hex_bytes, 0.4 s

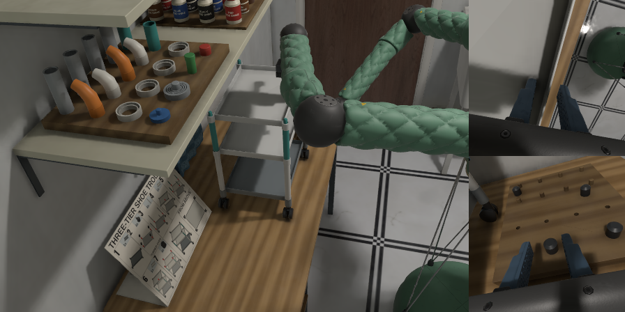R 154 1222 1631, -85 45 27, 30 0 95, 40. L 118 869 1318, -1 100 -1, 96 1 -29, 30. Base. Camera 1298, -6 65 76, 100 10 0

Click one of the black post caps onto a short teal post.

7A38148B4800800800A3A7EF7FD746800800800BB3800800800
